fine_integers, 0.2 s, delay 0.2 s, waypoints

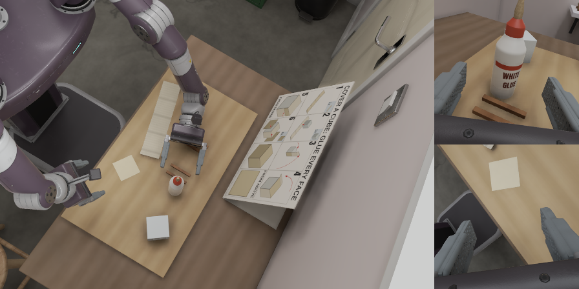R 394 -219 137, 10 46 -88, 87 -47 -15, 80. L 572 -47 72, 33 -93 -17, -94 -33 -1, 94. Base. Camera 661 -338 1136, -3 36 -93, 86 48 16
39386,-21861,13678,-23803,-13638,-4573,8023,57152,-4740,7189,15983,-11398,13512,9400,0,0,0

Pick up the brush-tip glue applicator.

39379,-21812,13679,-23735,-13813,-4602,8023,58052,-7667,6760,15980,-11398,13510,9400,80,-63,11
